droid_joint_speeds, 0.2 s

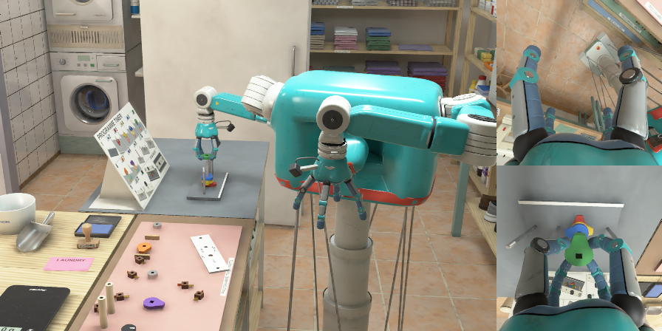R joints -64 8 82 97 -117 99 120, -293 -590 136, 0 0 -100, 88 -47 0, 38, tips 0 -26 123, 26 0 123, 0 26 123, -26 0 123. L joints 93 29 -66 91 -83 98 -8, 418 24 330, 0 0 -100, 0 -100 0, 126, tips 0 73 123, 73 0 123, 0 -73 123, -73 0 123. Torso joints 584. Base. Camera 1638 296 902, -87 -33 -35, -35 94 0

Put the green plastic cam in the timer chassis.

[0.02, -0.02, -0.03, 0.00, -0.03, -0.03, -0.01, 0.82, 0.000, 0.000, 0.000, 0.000, 0.000, 0.000, 0.000, 0.000, 0.000, 0.000, 0.000, 0.000, 0.00, 0.00, 0.00, 0.00, 0.00, 0.00, 0.00, 0.00, 0.000, 0.000, 0.000, 0.000, 0.000, 0.000, 0.000, 0.000, 0.000, 0.000, 0.000, 0.000, 0.000, 0.000, 0.000, 0.00]
